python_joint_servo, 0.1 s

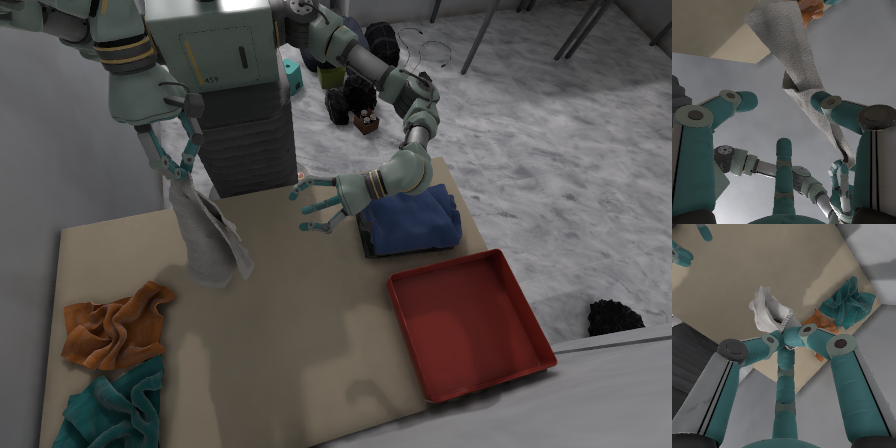R joints 140 17 -108 75 -95 107 -85, 539 -81 470, 35 1 -94, 24 -97 9, 2, tips 0 -5 146, 10 2 143, -8 7 145. L joints 75 44 -64 83 -67 80 -1, 545 102 263, -6 -93 -37, 99 -9 6, 59, tips 0 38 147, 32 -19 146, -33 -19 147. Torso joints 309. Base. Camera 886 49 897, -41 16 -90, 27 96 5
right.servo_j([2.436, 0.289, -1.887, 1.316, -1.661, 1.869, -1.482])
right.gripper.move(0.002)
right.move_thumb(0.000, -0.005, 0.146)
right.move_index(0.010, 0.002, 0.143)
right.move_middle(-0.008, 0.007, 0.145)
left.servo_j([1.306, 0.768, -1.111, 1.446, -1.161, 1.401, -0.013])
left.gripper.move(0.059)
left.move_thumb(0.000, 0.038, 0.147)
left.move_index(0.032, -0.019, 0.146)
left.move_middle(-0.033, -0.019, 0.147)
torso.move(0.309)
base.move(0.000, 0.000, 0.000)

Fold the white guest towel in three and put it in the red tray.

right.servo_j([2.437, 0.281, -1.894, 1.306, -1.655, 1.874, -1.620])
right.gripper.move(0.024)
right.move_thumb(0.000, 0.020, 0.128)
right.move_index(-0.016, -0.009, 0.123)
right.move_middle(0.019, -0.011, 0.121)
left.servo_j([1.248, 0.788, -1.062, 1.483, -1.102, 1.309, 0.061])
left.move_index(0.033, -0.019, 0.147)
